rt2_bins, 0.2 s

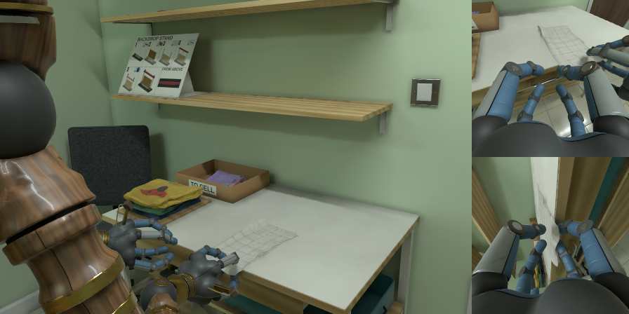R 662 -79 14, 97 10 -24, -24 69 -69, 33, tips 0 -26 179, 28 0 179, 0 26 179, -25 0 179. L 612 105 45, 86 -39 -34, -7 -74 67, 42, tips 0 31 179, 31 0 179, 0 -31 179, -31 0 179. Base. Camera -101 -721 617, 76 59 -28, 61 -79 -4

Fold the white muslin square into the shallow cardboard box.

0 129 127 128 128 128 128 224 128 130 128 126 128 128 128 126 128 130 128 128 128 128 128 128 128 128 200 128 128 128 128 128 128 128 128 128 128 128 128 128 128 128
